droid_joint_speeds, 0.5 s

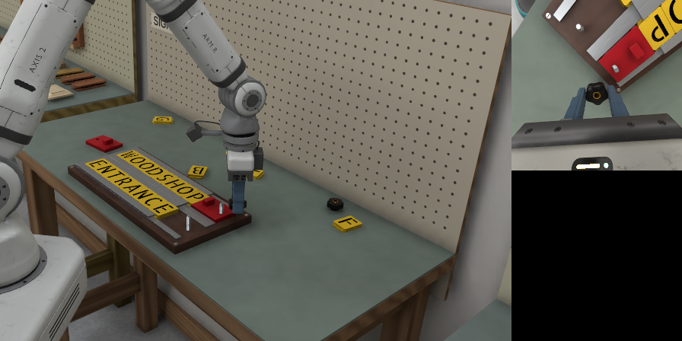R joints 55 24 119 0 37 -154, 322 -370 74, 0 -1 -100, 99 17 0, 35. Torso joints 499. Base. Camera -721 -470 651, 90 6 -43, 9 -99 6

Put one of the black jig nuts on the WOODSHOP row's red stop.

[-0.15, -0.03, 0.05, 0.01, -0.03, -0.26, 0.77, 0.000, 0.000, 0.000, 0.000]
